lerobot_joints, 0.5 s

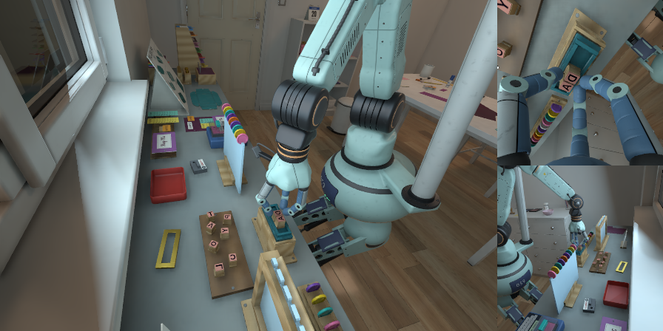R joints -42 12 117 -8 46 -146, 280 268 115, -6 -1 -100, -97 -22 6, 18, tips 0 -34 147, 7 4 147, -8 4 147. Torso joints 149. Camera 423 643 515, -11 -80 -59, -99 8 8
{"j1.pos": -41.6, "j2.pos": 11.5, "j3.pos": 116.7, "j4.pos": -7.8, "j5.pos": 46.4, "j6.pos": -146.0, "grip.pos": 13, "thumb_x.pos": 0.0, "thumb_y.pos": -33.5, "thumb_z.pos": 147.0, "index_x.pos": 7.3, "index_y.pos": 4.0, "index_z.pos": 147.1, "middle_x.pos": -8.1, "middle_y.pos": 3.8, "middle_z.pos": 147.5, "t1.pos": 148.6}

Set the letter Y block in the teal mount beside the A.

{"j1.pos": -34.6, "j2.pos": 20.5, "j3.pos": 102.4, "j4.pos": -7.8, "j5.pos": 48.8, "j6.pos": -147.2, "grip.pos": 12, "thumb_x.pos": 0.0, "thumb_y.pos": -33.0, "thumb_z.pos": 147.0, "index_x.pos": 6.2, "index_y.pos": 3.5, "index_z.pos": 146.4, "middle_x.pos": -7.1, "middle_y.pos": 4.2, "middle_z.pos": 146.4, "t1.pos": 148.6}
